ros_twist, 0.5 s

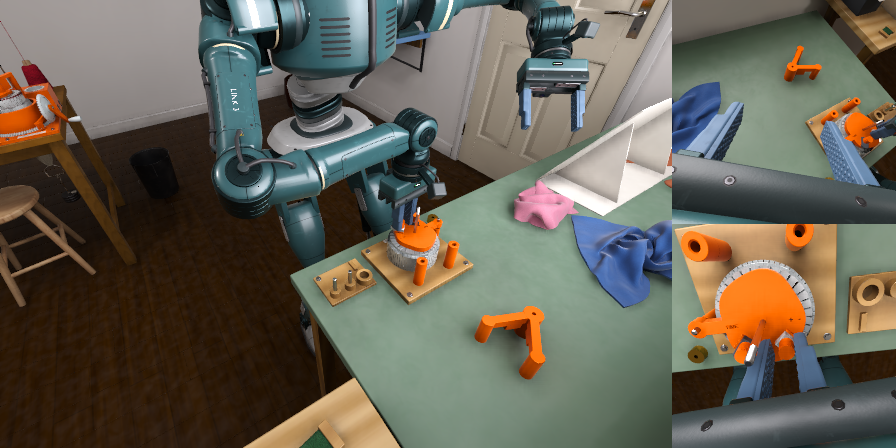R 324 -30 103, 0 0 -100, 8 -100 0, 21. L 416 235 286, 58 -51 -64, -65 -76 1, 79. Base. Camera 716 -427 570, -65 39 -65, 53 85 -3

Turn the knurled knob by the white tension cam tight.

right_twist: {linear: {x: 0.000, y: 0.000, z: 0.000}, angular: {x: 0.00, y: 0.00, z: 2.15}}
right_gripper: {position: 0.021}
left_twist: {linear: {x: 0.000, y: 0.000, z: 0.000}, angular: {x: 0.00, y: 0.00, z: 0.00}}
left_gripper: {position: 0.079}
cmd_vel: {linear: {x: 0.000, y: 0.000}, angular: {z: 0.000}}
